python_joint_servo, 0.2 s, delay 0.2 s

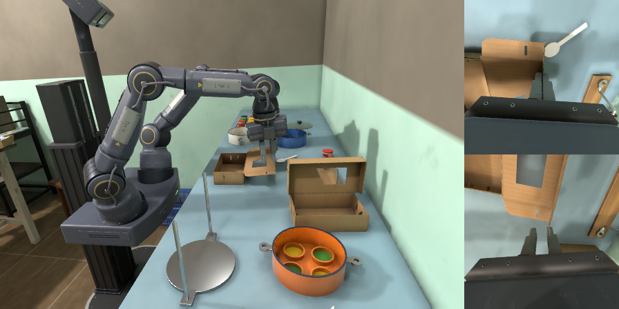R joints -33 41 -26 63 -3 78 87, 568 -103 123, 8 1 -100, 96 27 8, 18. L joints -7 45 21 64 -36 79 -59, 589 99 81, 10 0 -100, 100 0 10, 1. Torso joints 353. Base. Camera 575 -883 457, -14 92 -38, 99 13 -6
right.servo_j([-0.579, 0.716, -0.454, 1.108, -0.054, 1.364, 1.524])
right.gripper.move(0.018)
left.servo_j([-0.123, 0.781, 0.371, 1.115, -0.633, 1.371, -1.032])
left.gripper.move(0.001)
torso.move(0.353)
base.move(0.000, 0.000, 0.000)

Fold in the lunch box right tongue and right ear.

right.servo_j([-0.578, 0.764, -0.510, 1.046, -0.015, 1.366, 1.755])
left.servo_j([-0.125, 0.781, 0.370, 1.116, -0.635, 1.370, -1.031])
left.gripper.move(0.000)
